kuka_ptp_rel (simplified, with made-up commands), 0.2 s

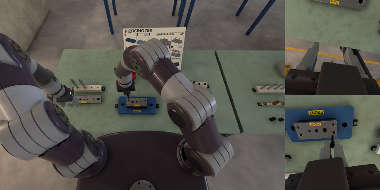R joints -38 44 21 83 -1 32 -147, 412 83 1004, 1 -1 -100, -10 99 -1, 12. L joints 35 12 43 100 -1 26 -34, 328 378 1054, -1 0 -100, 0 -100 0, 63. Torso joints 868. Base. Head -1 61. Camera 7 3 1726, 48 -1 -88, -1 -100 0

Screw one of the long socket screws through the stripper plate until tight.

R: PTP_REL {A1 -0.54, A2 1.04, A3 0.07, A4 -0.73, A5 -0.08, A6 -0.27, A7 -0.80}
R: GRIP(0.0)
L: PTP_REL {A1 0.05, A2 -0.03, A3 0.01, A4 0.04, A5 0.03, A6 -0.03, A7 -0.08}
